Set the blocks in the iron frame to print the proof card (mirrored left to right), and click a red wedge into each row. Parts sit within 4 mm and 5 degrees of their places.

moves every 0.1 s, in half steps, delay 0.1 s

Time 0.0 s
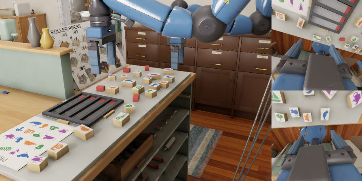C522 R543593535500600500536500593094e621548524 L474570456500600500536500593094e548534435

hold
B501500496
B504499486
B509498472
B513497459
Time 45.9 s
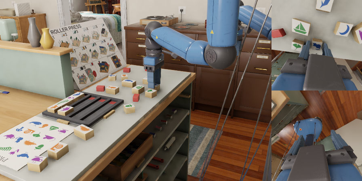C522 R614597579500600500580500560094e659560517 L517612525500600500549500587045e566562462

L500500500
hold
hold
L500498500
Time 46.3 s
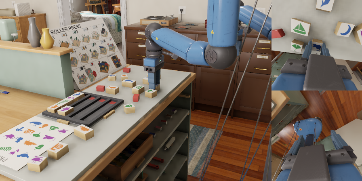C522 R614597579500600500580500560094e659560517 L517613525500600500549500587033e566562462

L500490500
L500478500
L495464497500504500500
L485456490498510499500
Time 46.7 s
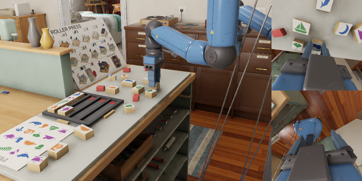C522 R614597579500600500580500560094e659560517 L517609525500600500549500587033e566562462

L463466476498522499500
L438480463500536500500
L416492449500548500500
L403498440500558500500
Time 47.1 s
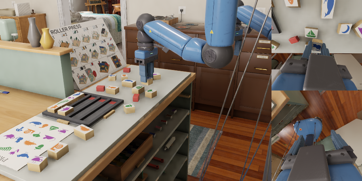C522 R614597579500600500580500560094e659560517 L507603519500600500566499575033e565562465

L396500436499562502500
L393500433499562502500
L393500433499562502500
L394500434500562503500
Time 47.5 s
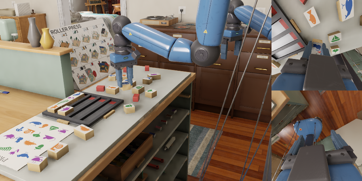C522 R614597579500600500580500560094e659560517 L484603504501600501593499537033e556562471

L394500434500564503500
L394500434499564502500
L394500434498562503500
L398500437499560502500
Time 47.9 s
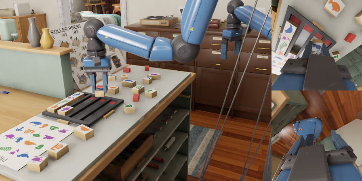C522 R614597579500600500580500560094e659560517 L461603490501600501599499490033e540559473

L411506446499552502500
L428512456499542502500
L455514473499526502500
L479514488500512503500
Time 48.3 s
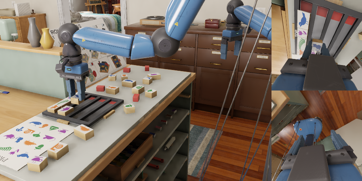C522 R614597579500600500580500560094e659560517 L443605479501600500590499455033e523553472

L495512497
L500506500500502500500
L499504502
hold
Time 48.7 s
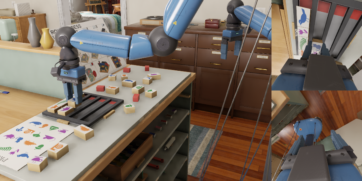C522 R614597579500600500580500560094e659560517 L442607478500600500588500452033e521552471

L500500500
hold
hold
L498502499
L498508496
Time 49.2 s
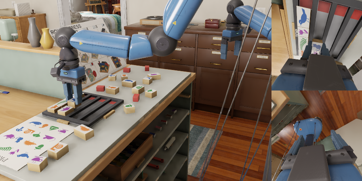C522 R614597579500600500580500560094e659560517 L442608478500600500588500452033e521552471

L496514495
L497516493
L496512492
L496506492500500500510
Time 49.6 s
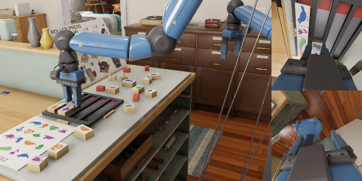C522 R614597579500600500580500560094e659560517 L441611477500600500588500452033e520552471

L498500496500500500506
hold
hold
L498498499
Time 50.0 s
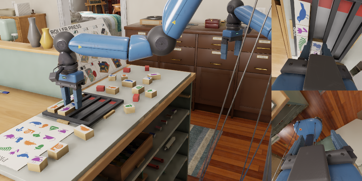C522 R614597579500600500580500560094e659560517 L441611476500600500588500452043e520552471

L500490500
L501482498499498502500
L503474495499496502500
L505470489500490500506
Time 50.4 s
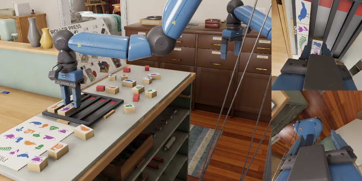C522 R614597579500600500580500560094e659560517 L440609476500600500588500453039e520552470

L512480469500472500500
L520492451501454498500
L528498434501438498500
L531500422500428500500
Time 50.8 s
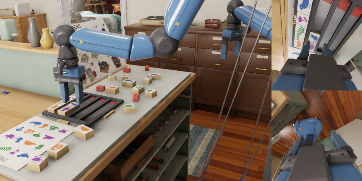C522 R614597579500600500580500560094e659560517 L443605470500600500596500472045e523553468

L533500416500424500500
L535500417498424499500
L535500417498424499500
L535500420500424500500
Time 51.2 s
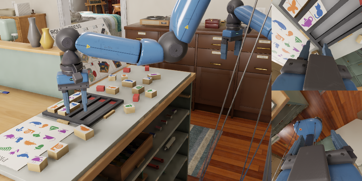C522 R614597579500600500580500560094e659560517 L450605452500600500596500528045e529556463

L528500429500434500500
L522502445498448499500
L514502466498468499500
L506504485500486500500
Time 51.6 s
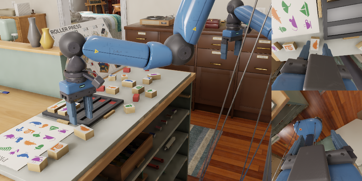C522 R614597579500600500580500560094e659560517 L457605436500600500570500571045e533557459

L501506496500496500500
L501506498
hold
L500500500
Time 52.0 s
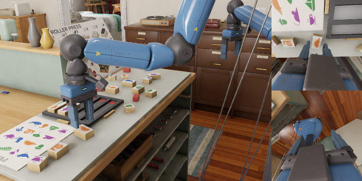C522 R614597579500600500580500560094e659560517 L458606434500600500565500576045e533557458

hold
hold
L501512498
L501524498
L503528500
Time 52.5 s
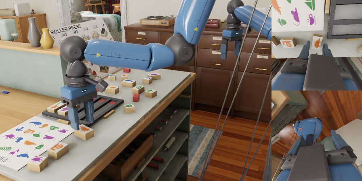C522 R614597579500600500580500560094e659560517 L458608434500600500566500575045e533557458

L500526500500498500479
L500518500
hold
hold
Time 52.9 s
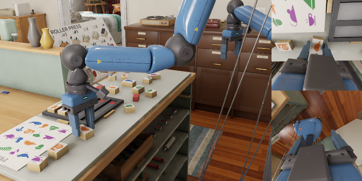C522 R614597579500600500580500560094e659560517 L458613434500600500565500576043e534557458

hold
hold
L500498500
L500488500500502500500
L499476504500504500500
